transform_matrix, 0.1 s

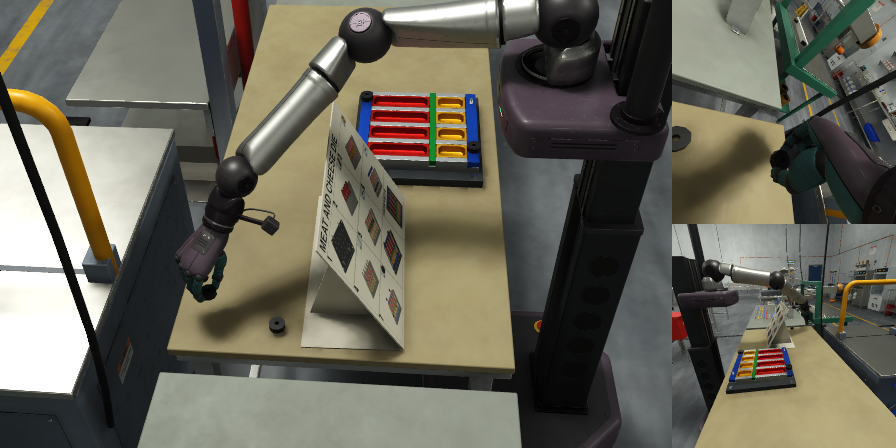R 692 295 913, 9 -5 -99, 50 86 1, 12, tips 15 27 124, 15 65 125, 7 44 68, -10 40 61, -21 40 55. Base. Camera 324 1269 2058, 9 -71 -70, -100 -9 -3
matrix: -0.860 0.502 0.094 0.692 0.500 0.865 -0.046 0.295 -0.104 0.007 -0.995 0.913; gripper: 0.012; thumb: 0.015 0.027 0.124; index: 0.015 0.065 0.125; middle: 0.007 0.044 0.068; ring: -0.010 0.040 0.061; little: -0.021 0.040 0.055
base: 0.000 0.000 0.000

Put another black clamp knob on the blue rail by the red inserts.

matrix: -0.864 0.494 0.099 0.665 0.493 0.869 -0.040 0.283 -0.106 0.014 -0.994 0.973; gripper: 0.000; thumb: 0.019 0.063 0.109; index: 0.022 0.031 0.109; middle: 0.007 0.044 0.066; ring: -0.010 0.041 0.058; little: -0.021 0.039 0.054
